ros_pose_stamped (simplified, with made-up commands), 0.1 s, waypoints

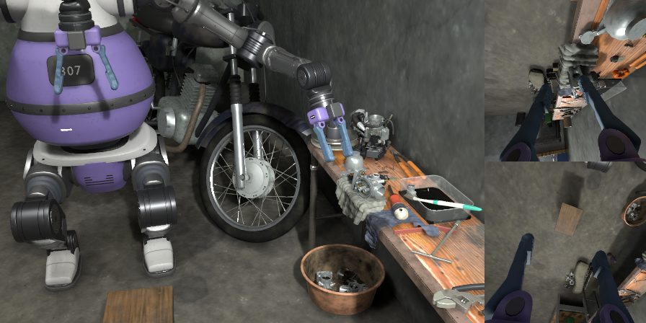R 440 67 317, 0 0 -100, 0 100 0, 100. L 419 650 89, 50 18 -85, -38 93 -3, 46. Camera 1535 204 615, -89 16 -42, 19 98 -3
right_pose: {position: {x: 0.4402, y: 0.0670, z: 0.3173}, orientation: {x: 0.000, y: 1.000, z: 0.000, w: 0.000}}
right_gripper: {position: 0.1000}
left_pose: {position: {x: 0.4188, y: 0.6499, z: 0.0885}, orientation: {x: -0.189, y: 0.942, z: 0.039, w: 0.273}}
left_gripper: {position: 0.0460}

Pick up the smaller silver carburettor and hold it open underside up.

right_pose: {position: {x: 0.4402, y: 0.0669, z: 0.3171}, orientation: {x: 0.000, y: 1.000, z: 0.000, w: 0.000}}
left_pose: {position: {x: 0.4281, y: 0.6802, z: 0.0683}, orientation: {x: -0.206, y: 0.929, z: 0.041, w: 0.304}}
